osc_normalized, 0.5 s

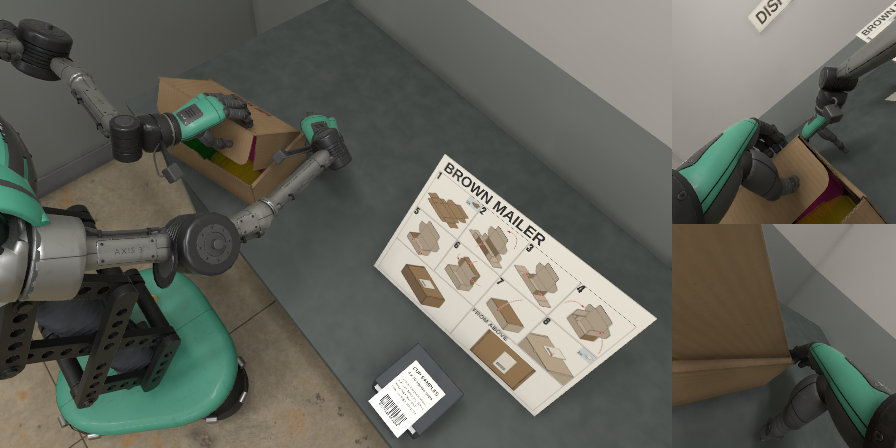R 601 -64 874, 8 18 -98, 39 90 20, 96, tips 15 -13 123, 21 105 124, 4 106 125, -13 107 121, -28 105 102. L 441 -36 1018, 53 2 -85, -85 0 -53, 42, tips 15 -18 125, 21 -76 125, 4 -75 125, -12 -76 122, -27 -78 109. Base. Camera 198 -655 1794, 31 38 -87, 79 -61 2

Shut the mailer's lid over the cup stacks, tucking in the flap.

[-0.108, 0.018, 0.000, 0.016, 0.002, 0.001, -1.00, 0.000, 0.000, 0.000, 0.000, 0.000, 0.000, 0.000, 0.000, 0.000, 0.000, 0.000, 0.000, 0.000, 0.000, 0.000, 0.000, 0.000, 0.000, 0.000, 0.000, 0.000, 0.17, 0.000, 0.000, 0.000, 0.000, 0.000, 0.000, 0.000, 0.000, 0.000, 0.000, 0.000, 0.000, 0.000, 0.000, 0.000, 0.000, 0.000, 0.000]
